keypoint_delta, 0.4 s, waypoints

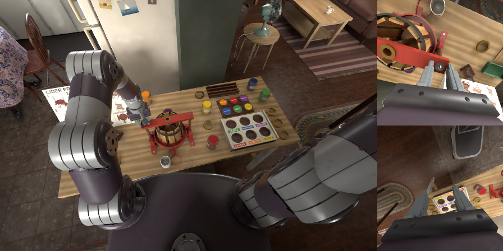R 432 588 204, -1 100 0, -100 -1 -1, 60. L -224 723 436, 0 100 0, -93 0 -36, 32. Base. Camera 967, 0 87 50, 100 0 0

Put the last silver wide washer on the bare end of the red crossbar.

R500500500500500501500500501 L500490500500499501500499501 B500500500
